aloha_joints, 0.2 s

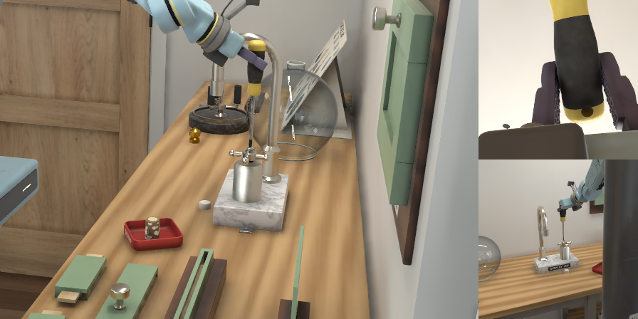R joints 3 21 -6 101 76 34 72, 681 3 1148, 78 35 -52, -41 91 1, 32. Torso joints 509. Base. Camera 791 -1356 1415, -9 94 -32, 99 12 6
[0.059, 0.365, -0.100, 1.764, 1.319, 0.589, 1.254, 0.45, 0.509, 0.000, 0.000, 0.000]

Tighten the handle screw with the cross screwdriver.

[0.063, 0.373, -0.095, 1.771, 1.342, 0.585, 1.229, 0.00, 0.509, 0.000, 0.000, 0.000]
